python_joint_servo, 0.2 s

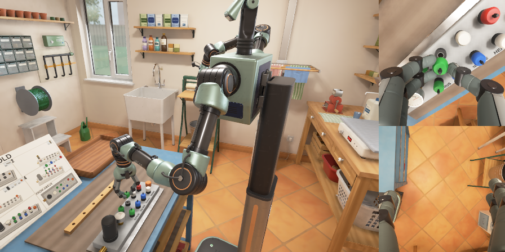R joints 1 119 137 -95 61 -59, 433 -368 444, 41 -15 -90, 32 -90 29, 126, tips 0 -75 146, 12 74 147, -12 74 147. L joints -8 34 108 34 -97 68, 382 375 109, 1 -1 -100, -53 -85 1, 14, tips 0 16 145, 12 -16 147, -12 -15 146. Torso joints 907. Base. Camera -192 910 745, 43 -81 -39, -88 -48 3
right.servo_j([0.022, 2.076, 2.393, -1.656, 1.056, -1.021])
right.gripper.move(0.126)
right.move_thumb(0.000, -0.075, 0.146)
right.move_index(0.012, 0.074, 0.147)
right.move_middle(-0.012, 0.074, 0.147)
left.servo_j([-0.132, 0.586, 1.883, 0.594, -1.691, 1.187])
left.gripper.move(0.014)
left.move_thumb(0.000, 0.016, 0.145)
left.move_index(0.012, -0.016, 0.147)
left.move_middle(-0.012, -0.015, 0.146)
torso.move(0.907)
base.move(0.000, 0.000, 0.000)

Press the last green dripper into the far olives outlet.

right.servo_j([0.022, 2.076, 2.394, -1.656, 1.056, -1.021])
left.servo_j([-0.133, 0.589, 1.884, 0.596, -1.690, 1.188])
left.gripper.move(0.000)
left.move_thumb(0.000, 0.009, 0.143)
left.move_index(0.012, -0.009, 0.144)
left.move_middle(-0.012, -0.010, 0.145)
